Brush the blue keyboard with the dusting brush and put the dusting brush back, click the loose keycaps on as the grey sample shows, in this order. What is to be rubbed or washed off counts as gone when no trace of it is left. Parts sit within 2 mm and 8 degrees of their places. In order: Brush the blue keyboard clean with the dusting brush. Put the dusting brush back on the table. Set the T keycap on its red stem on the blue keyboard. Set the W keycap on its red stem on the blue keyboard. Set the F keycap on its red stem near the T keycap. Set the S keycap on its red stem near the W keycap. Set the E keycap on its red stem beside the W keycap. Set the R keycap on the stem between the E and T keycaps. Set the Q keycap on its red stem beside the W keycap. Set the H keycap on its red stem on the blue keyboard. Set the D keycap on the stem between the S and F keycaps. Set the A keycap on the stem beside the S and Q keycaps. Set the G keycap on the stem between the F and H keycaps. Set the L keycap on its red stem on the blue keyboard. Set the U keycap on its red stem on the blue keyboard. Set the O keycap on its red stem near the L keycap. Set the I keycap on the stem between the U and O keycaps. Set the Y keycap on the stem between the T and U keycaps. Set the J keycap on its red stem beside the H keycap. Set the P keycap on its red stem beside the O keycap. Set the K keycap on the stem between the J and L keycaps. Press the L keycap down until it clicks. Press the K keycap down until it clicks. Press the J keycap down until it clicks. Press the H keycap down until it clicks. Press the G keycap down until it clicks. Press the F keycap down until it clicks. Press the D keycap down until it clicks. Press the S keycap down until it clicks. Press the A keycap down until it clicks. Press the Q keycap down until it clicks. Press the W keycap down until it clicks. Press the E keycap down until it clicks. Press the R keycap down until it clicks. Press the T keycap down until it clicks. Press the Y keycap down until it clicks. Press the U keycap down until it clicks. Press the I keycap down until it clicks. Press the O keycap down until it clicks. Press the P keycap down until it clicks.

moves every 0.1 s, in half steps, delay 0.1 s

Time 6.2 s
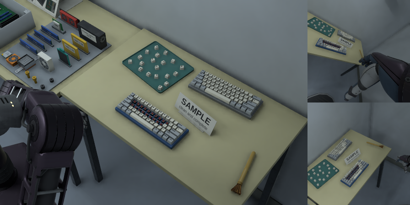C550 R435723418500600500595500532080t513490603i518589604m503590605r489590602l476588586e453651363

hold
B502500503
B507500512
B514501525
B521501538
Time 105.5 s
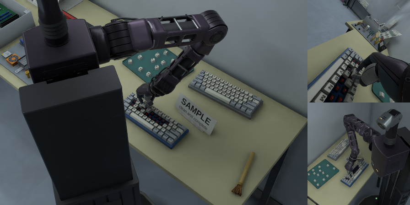C550 R486802503500600500424500566004t512528604i513552605m506537554r491535548l482535544e541703497

hold
hold
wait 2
R498498502
hold
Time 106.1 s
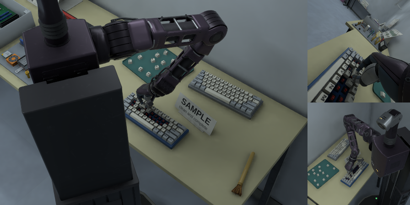C550 R486802503500600500424500566004t512528604i513552605m506537554r491535548l482535544e540703497

hold
Rt502506498
hold
hold
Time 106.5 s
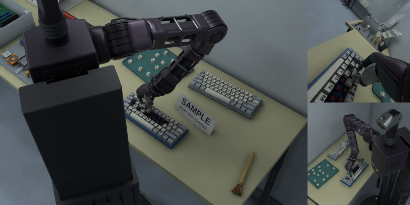C550 R486802503500600500425500566004t513528604i513552605m506537554r491535548l482535544e540703497

R498502500500504500500
R498504500500508500500
R500506500500510500500
R500506500500510500500
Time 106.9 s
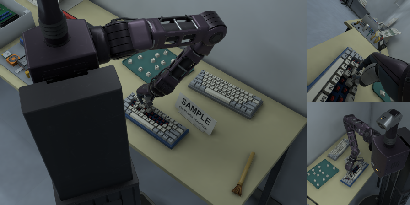C550 R486803503500600500427500569004t514528604i513552605m506537554r491535548l482535544e540704498

R498506502
R496506500
hold
hold
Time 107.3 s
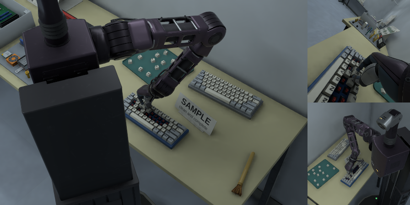C550 R486804504500600500429500571004t514528604i513552605m506537554r491535548l482535544e540705498

hold
R500500500
hold
Rt500507498
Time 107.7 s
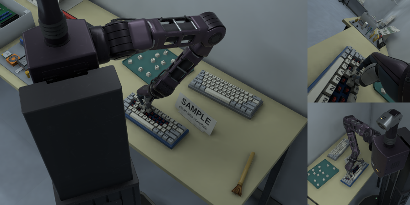C550 R486804504500600500429500571004t514528604i513552605m506537554r491535548l482535544e540705498

hold
hold
Rt500503499i500497499
Rt501500500i500499500
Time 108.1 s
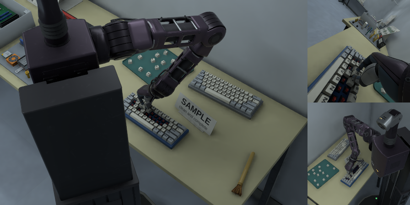C550 R486804504500600500429500571004t513528604i513552605m506537554r491535548l482535544e540705498

Rt500498500i500502500
Rt500497500i500503500
hold
Rt500498500m500500501r500500501l500500501
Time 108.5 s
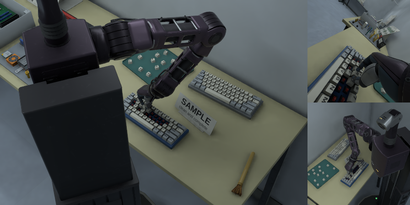C550 R486804504500600500429500571008t513525604i513554605m506537554r491535548l482535544e540705498

R498496502
R498490504500502500500
R504482518500514500500m500500502r500500501l500500501
R510474541500532500500t500499500i500501500m500501503r500499504
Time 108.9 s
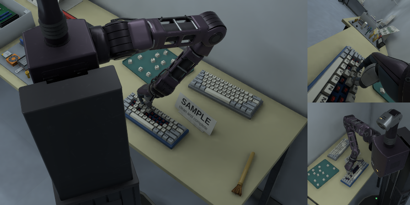C550 R486802505500600500431500573010t513524604i513555605m506537556r492535549l481535545e540703498

R519472575500554500500m499501503l501498503
R526478604500576500500m499500502r500499504l501499502
R532488624500592498500m500500502r500500502
R532496632500598498500m500500502r500500502l500500501
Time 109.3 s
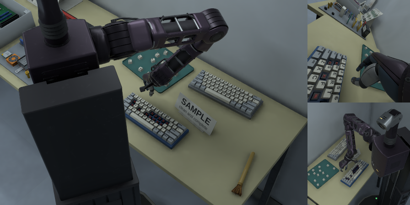C550 R492798523500600499472501596011t513523604i513556605m505538559r492534554l482534547e540701499

R535498635500600498500m500500502
R535498635502600500500l500500501
R535500635502600498500m500500501l500500501
R535504633502600498500e440530568
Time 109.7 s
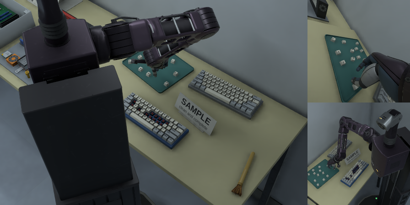C550 R499798550499600499539501592011t513523604i513556605m505538561r492534555l482534549e533706508

R531508622500590498500m500500501e432530569
R523514600500574498500
R516518569500552498500m500499501
R507516535502530498500
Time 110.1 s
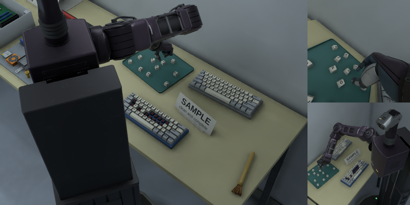C550 R504801570499600499579501561011t513523604i513556605m505537562r492534555l482534549e521712519

R503510512
hold
hold
R498500500500500500500
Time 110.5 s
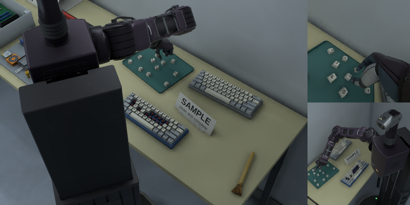C550 R505802572500600500583500556010t513523604i513556605m505537562r492534555l482534549e519714520

hold
hold
R498512500500502500500
R496524500
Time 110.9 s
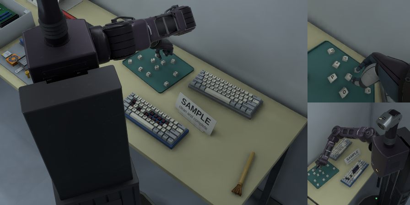C550 R505802572500600499583501556010t513523604i513556605m505537562r492534555l482534549e519714520

R496534500500502500500
R496536502502502500500
R498530500
R498520498
